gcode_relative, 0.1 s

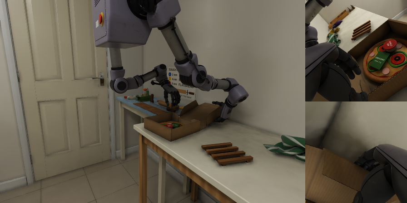R 607 -36 90, 4 98 -20, 23 -21 -95, 90, tips 15 -6 124, 25 99 125, 5 99 125, -16 100 122, -39 98 105. L 376 137 118, 1 -16 -99, -9 98 -16, 35, tips 16 -21 124, 23 -72 125, 5 -72 125, -13 -72 122, -33 -73 109. Base. Camera -250 -736 370, 48 85 -22, 87 -49 2

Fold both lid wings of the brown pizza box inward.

T1 G91 G1 X0.0 Y0.0 Z0.0 A0.0 B0.0 C0.0 S90.0
T1 M100 (little) -0.8 3.3 -1.1
T2 G91 G1 X-21.4 Y0.4 Z-1.3 A-0.8 B1.0 C-1.2 S35.8
